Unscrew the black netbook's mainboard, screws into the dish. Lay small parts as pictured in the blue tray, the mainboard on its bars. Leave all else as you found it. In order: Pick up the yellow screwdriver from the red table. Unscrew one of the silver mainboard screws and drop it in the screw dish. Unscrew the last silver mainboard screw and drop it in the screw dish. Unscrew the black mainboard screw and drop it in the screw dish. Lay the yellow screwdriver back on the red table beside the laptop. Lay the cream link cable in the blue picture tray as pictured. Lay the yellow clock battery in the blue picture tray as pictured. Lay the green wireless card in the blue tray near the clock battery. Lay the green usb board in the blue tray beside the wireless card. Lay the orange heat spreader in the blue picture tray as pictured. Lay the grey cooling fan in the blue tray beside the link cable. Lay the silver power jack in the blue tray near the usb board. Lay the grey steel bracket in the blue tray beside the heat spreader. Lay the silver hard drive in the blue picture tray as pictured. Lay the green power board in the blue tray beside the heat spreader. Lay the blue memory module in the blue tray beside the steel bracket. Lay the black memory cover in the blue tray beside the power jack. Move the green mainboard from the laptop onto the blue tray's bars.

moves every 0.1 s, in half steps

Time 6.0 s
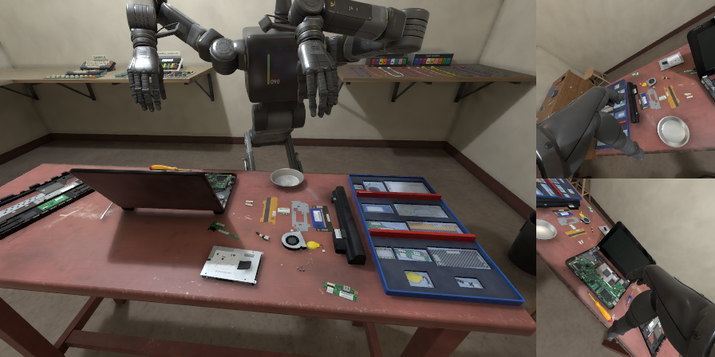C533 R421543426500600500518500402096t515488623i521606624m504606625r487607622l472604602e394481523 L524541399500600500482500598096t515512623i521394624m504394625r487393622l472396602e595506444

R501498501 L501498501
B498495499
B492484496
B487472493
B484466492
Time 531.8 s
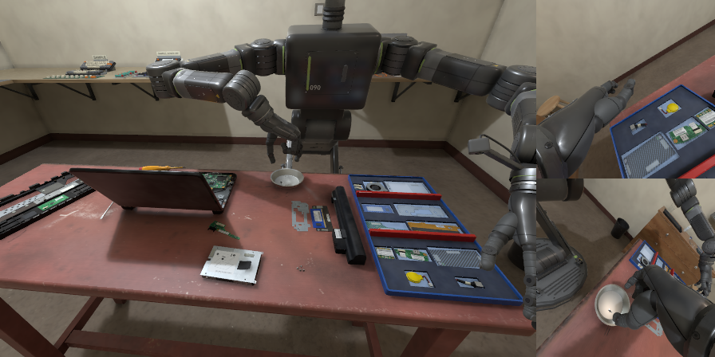C533 R511580403502600499600498506035t515512625i515581625m506543574r490540566l478539560e423532444 L589588313473596497522510597029t565404578i524362602m504357611r483371611l460394599e653536403

Lt491488492i502501501m500492493l496479489
Lt495505504i495522517m499521513r500504503l499497497
Lt494522512i491557527m499569515r502545517l503520511
Lt484537513i492579520m501597482r505588498l512558506
Lt472546503i497569507m502579455r507587461l518573482
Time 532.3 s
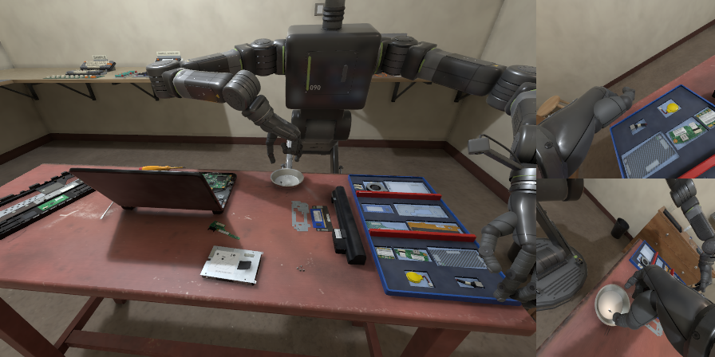C533 R511580403502600499600498506035t515512625i515581625m506543574r490540566l478539560e423532444 L589588313473596497522510597000t547423587i516425629m504438612r485428616l466422604e653536403

Lt472539497i501540497m502538453r506553448l515557459
Lt480524496i501516496r503515463l510522462
Lt490511496i500504499l504503481
Li500502500m500500497r500500496l501500494
L507498516493504498500t498502497i500501500r500500498
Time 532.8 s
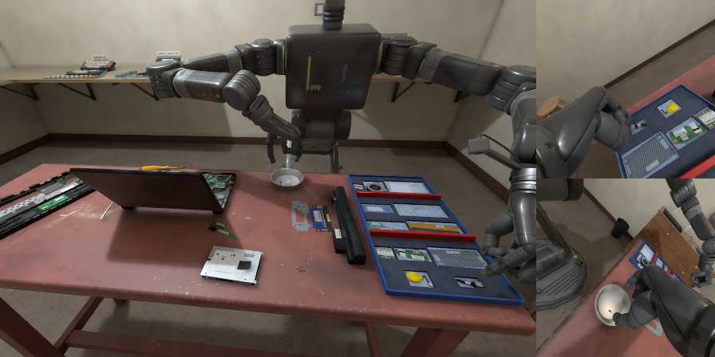C533 R510580403502600499600498506035t515512625i515581625m506543574r490540566l478539560e423532444 L589587314473596496523510597000t523454581i517451625m506457575r490460567l478461560e653536403

L514500541484514498500e544498533
L525502564473524498500e568500555
L529502577465534500500
L527502576463536502500
L522502562467532503500
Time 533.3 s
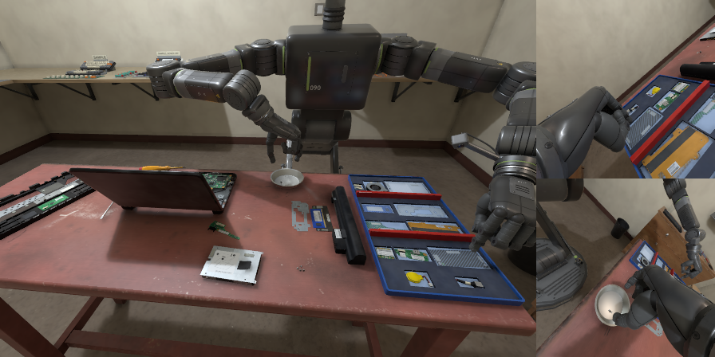C533 R511580403502600499600498506035t515512625i515581625m506543574r490540566l478539560e423532444 L595588329471593478545534583000t521455580i517452625m506457574r490460566l478461560e668536417

L517502550472528505500
L515502546476524506500
L514500539481518506500
L512502533483516505500
L509502530484516504500
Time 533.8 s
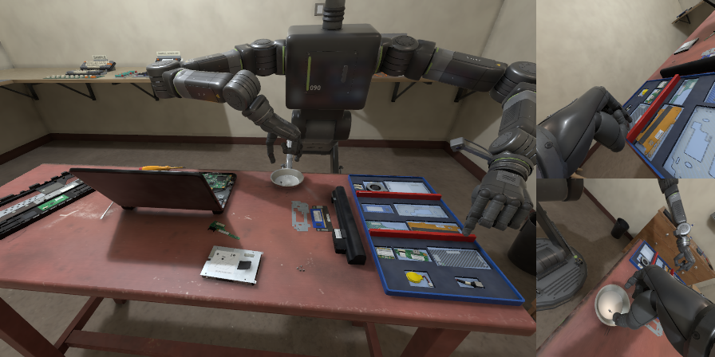C533 R511580403502600499600498506035t515512625i515581625m506543574r490540566l478539560e423532444 L599589338462586467556550566000t521455580i517452625m506457574r490460566l478461560e676538428

L510502529486516505500
L510498529486516505500
L512504530484516507500
L512516533484514507500
L512522527489510505500
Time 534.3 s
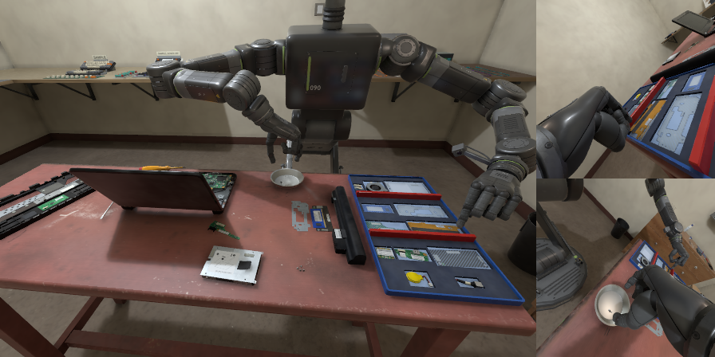C533 R511580403502600499600498506035t515512625i515581625m506543574r490540566l478539560e423532444 L602591346453579462561561551000t521455580i517452625m506457574r490460566l478461560e677552440

L507512516494506503500
hold
hold
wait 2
L499504501
L497510503
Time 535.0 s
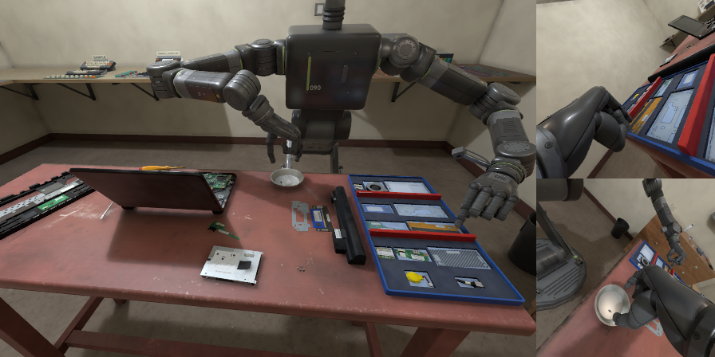C533 R511580403502600499600498506035t515512625i515581625m506543574r490540566l478539560e424532444 L602592346452579461561562549000t521455580i517452625m506457574r490460566l478461560e677556442

L497512503
L499508501
L500504500
hold
hold
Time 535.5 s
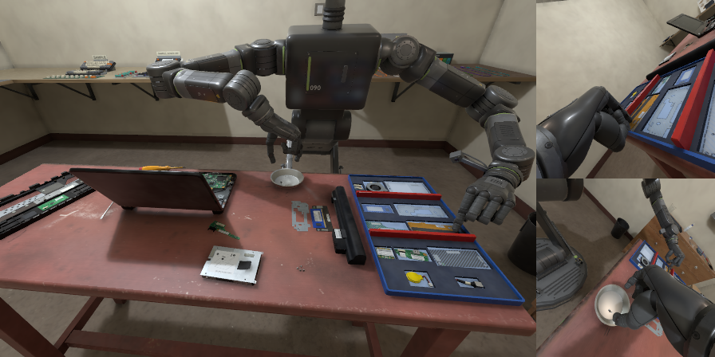C533 R511580403502600499600498506035t515512625i515581625m506543574r490540566l478539560e424532444 L602595346452579461561562549000t521455580i517452625m506457574r490460566l478461560e676557442

hold
hold
L500500503
L500502503
L499502501
L499502501
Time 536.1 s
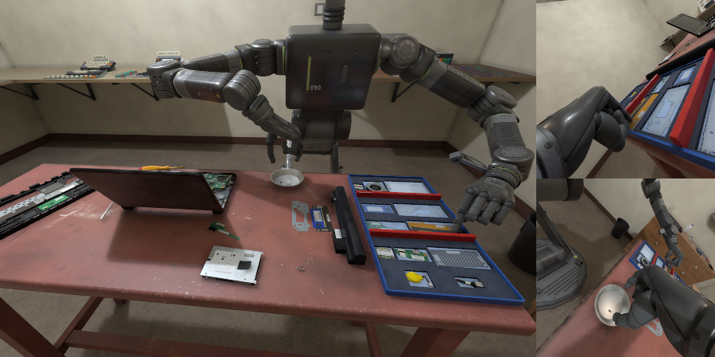C533 R511580403502600499600498506035t515512625i515581625m506543574r490540566l478539560e423532444 L602595346452579461561562549000t521455580i517452625m506457574r490460566l478461560e676558442

L499502501
hold
L500502503
hold
L500502506
L500500508i500502499
L501500510
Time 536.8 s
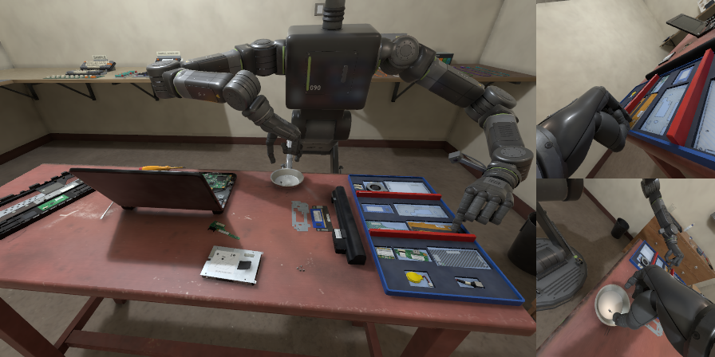C533 R511580403502600499600498506035t515512625i515581625m506543574r490540566l478539560e424532444 L602596347452579461561562549000t521455580i517451625m506457574r490460566l478461560e676558443

L501502510
L501502510i501503499
Li501505499
L500500506
Li500504499
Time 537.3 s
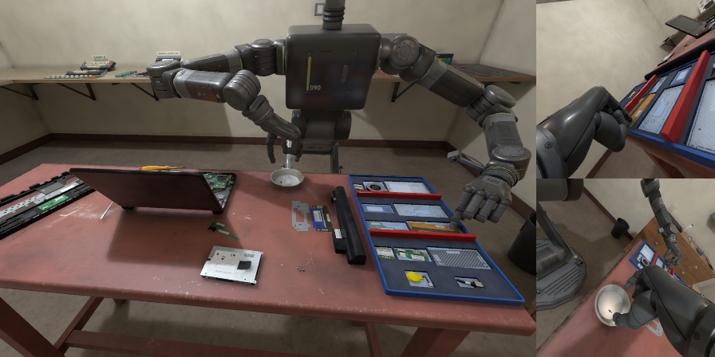C533 R511580403502600499600498506035t515512625i515581625m506543574r490540566l478539560e424532444 L602596349452579461561562549000t521455580i517452624m506457574r490460566l478461560e677558444

Li500503499
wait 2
L500494503
L500488503
L500482503
L499476501i500499500
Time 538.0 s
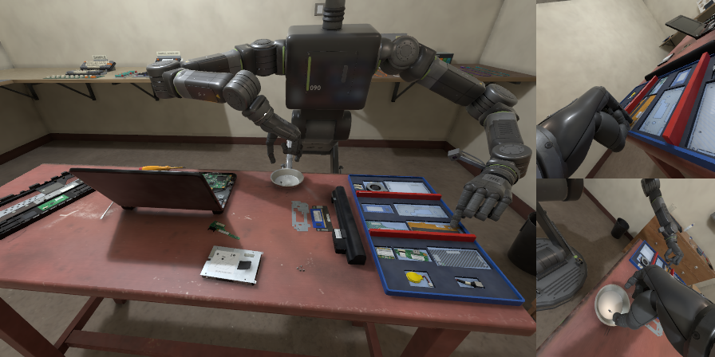C533 R511580403502600499600498506035t515512625i515581625m506543574r490540566l478539560e424532444 L602594349452579461561562550000t521455580i517454624m506457574r490460566l478461560e677556444

L499482501
hold
L500498503
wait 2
L485498492
L469500485
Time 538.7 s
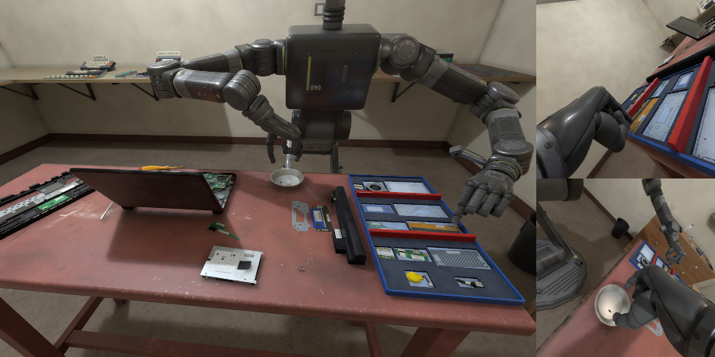C533 R511580403502600499600498506035t515512625i515581625m506543574r490540566l478539560e424532444 L602592349452579461561562550000t521456580i518454624m506457574r490460566l478461560e677555444

L465504480
L472506485
L485506492
L494506500
hold
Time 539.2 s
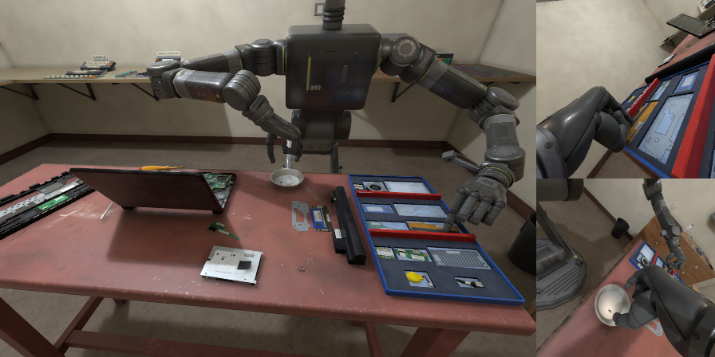C533 R511580403502600499600498506035t515512625i515581625m506543574r490540566l478539560e423532444 L596594345452579461561562550000t521456580i518454624m506457574r490460566l478461560e674558439

hold
hold
L499500501
L499502501
L500502503
L500504503
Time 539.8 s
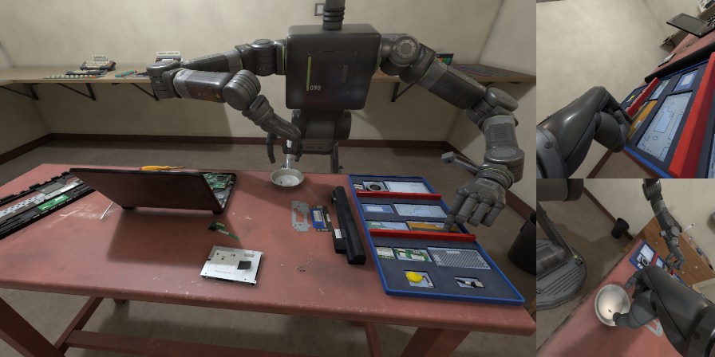C533 R511580403502600499600498506035t515512625i515581625m506543574r490540566l478539560e423532444 L596595345452579461561562549000t521456580i518454624m506457574r490460566l478461560e674559439

hold
L499504501i499497501
Li500498501
Li499497501
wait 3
L500504500
hold
L499502501
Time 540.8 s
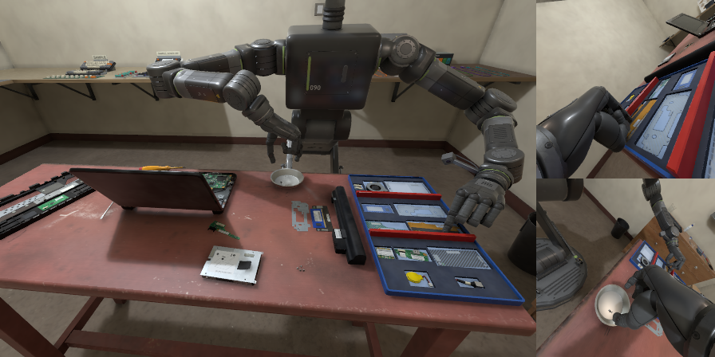C533 R511580403502600499600498506035t515512625i515581625m506543574r490540566l478539560e424532444 L596595345452579461561562549000t521456580i517452625m506457574r490460566l478461560e674559439

L498502504
hold
L500504506
L500502508
L498502510
